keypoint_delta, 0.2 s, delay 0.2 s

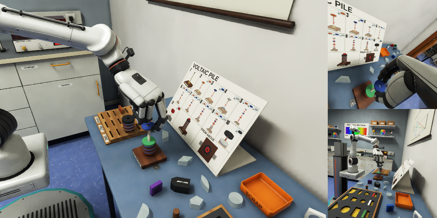R -46 415 594, 1 100 0, 89 -1 -46, 37, tips 22 38 176, 34 96 178, 9 96 178, -14 58 83, -30 58 75. Camera 576, 1 52 86, 100 -2 0

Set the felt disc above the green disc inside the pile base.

R487499454512500494485500508t501511498i499495499m500495499r500502497l500501497
